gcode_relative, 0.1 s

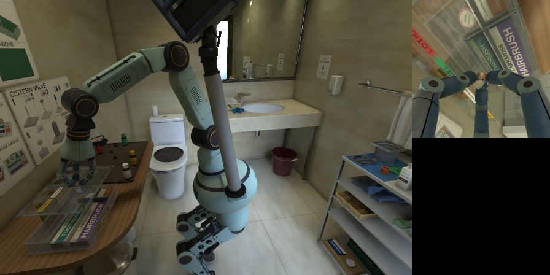R 422 272 145, 27 7 -96, -46 89 -7, 16, tips 0 -16 146, 14 9 146, -13 8 146. Base. Camera 72 838 516, -11 -90 -41, -99 13 -2

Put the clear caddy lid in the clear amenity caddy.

G91 G1 X-1.2 Y4.0 Z-14.5 A0.0 B0.0 C0.0 S1.1
